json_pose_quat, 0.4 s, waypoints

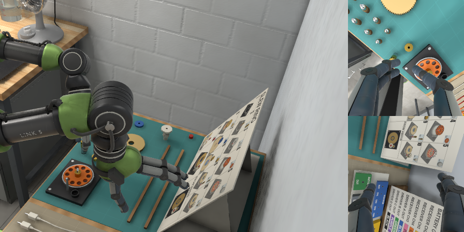R 639 -48 234, 59 19 -78, 75 23 62, 126, tips 0 -75 146, 12 74 147, -12 74 147. L 372 198 77, 0 0 -100, 57 -82 0, 25, tips 0 22 145, 12 -20 147, -12 -20 147. Camera 736 -551 854, -11 77 -62, 97 23 11
{"right": {"position": [0.639, -0.048, 0.234], "rotation": [0.193, 0.558, 0.761, 0.268], "gripper": 0.126, "thumb": [0.000, -0.075, 0.146], "index": [0.012, 0.074, 0.147], "middle": [-0.012, 0.074, 0.147]}, "left": {"position": [0.372, 0.198, 0.077], "rotation": [0.002, 0.955, 0.297, -0.002], "gripper": 0.025, "thumb": [0.000, 0.022, 0.145], "index": [0.012, -0.020, 0.147], "middle": [-0.012, -0.020, 0.147]}}

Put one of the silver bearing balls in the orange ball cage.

{"left": {"position": [0.358, 0.277, 0.057], "rotation": [-0.002, 0.897, 0.443, 0.001], "gripper": 0.019, "thumb": [0.000, 0.018, 0.145], "index": [0.012, -0.017, 0.146], "middle": [-0.012, -0.018, 0.146]}}
